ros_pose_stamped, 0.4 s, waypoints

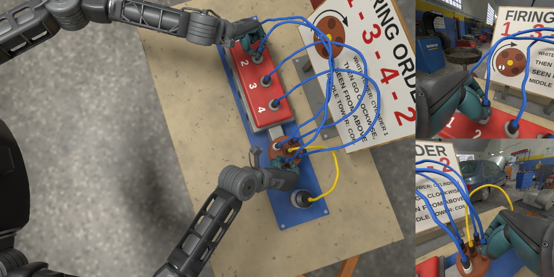R 784 -216 1003, 44 40 -80, 69 -72 2, 4, tips 16 33 124, 16 59 125, 6 45 63, -10 43 56. L 822 120 1012, 36 -51 -78, -82 -57 -1, 7, tips 16 -31 124, 16 -61 125, 7 -45 63, -10 -43 55. Base. Camera 541 -216 1956, 5 14 -99, 95 -32 0
right_pose: {position: {x: 0.7838, y: -0.2161, z: 1.0030}, orientation: {x: -0.881, y: -0.355, z: -0.294, w: 0.109}}
right_gripper: {position: 0.0041}
right_thumb: {thumb_x: 0.0160, thumb_y: 0.0329, thumb_z: 0.1238}
right_index: {index_x: 0.0157, index_y: 0.0590, index_z: 0.1252}
right_middle: {middle_x: 0.0064, middle_y: 0.0449, middle_z: 0.0629}
right_ring: {ring_x: -0.0101, ring_y: 0.0432, ring_z: 0.0561}
left_pose: {position: {x: 0.8216, y: 0.1202, z: 1.0122}, orientation: {x: 0.835, y: -0.441, z: 0.295, w: 0.148}}
left_gripper: {position: 0.0069}
left_thumb: {thumb_x: 0.0158, thumb_y: -0.0313, thumb_z: 0.1241}
left_index: {index_x: 0.0156, index_y: -0.0611, index_z: 0.1252}
left_middle: {middle_x: 0.0068, middle_y: -0.0452, middle_z: 0.0625}
left_ring: {ring_x: -0.0104, ring_y: -0.0432, ring_z: 0.0552}
base: {forward: 0.0000, left: 0.0000, turn_left: 0.000}

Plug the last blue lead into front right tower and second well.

right_pose: {position: {x: 0.7861, y: -0.2153, z: 0.9996}, orientation: {x: -0.879, y: -0.355, z: -0.299, w: 0.108}}
right_gripper: {position: 0.0000}
right_thumb: {thumb_x: 0.0200, thumb_y: 0.0600, thumb_z: 0.1127}
right_index: {index_x: 0.0209, index_y: 0.0329, index_z: 0.1131}
right_middle: {middle_x: 0.0063, middle_y: 0.0448, middle_z: 0.0636}
right_ring: {ring_x: -0.0101, ring_y: 0.0428, ring_z: 0.0561}
left_pose: {position: {x: 0.8248, y: 0.1200, z: 1.0097}, orientation: {x: 0.833, y: -0.440, z: 0.303, w: 0.145}}
left_gripper: {position: 0.0000}
left_thumb: {thumb_x: 0.0180, thumb_y: -0.0592, thumb_z: 0.1131}
left_index: {index_x: 0.0204, index_y: -0.0353, index_z: 0.1134}
left_middle: {middle_x: 0.0068, middle_y: -0.0452, middle_z: 0.0624}
left_ring: {ring_x: -0.0103, ring_y: -0.0432, ring_z: 0.0552}
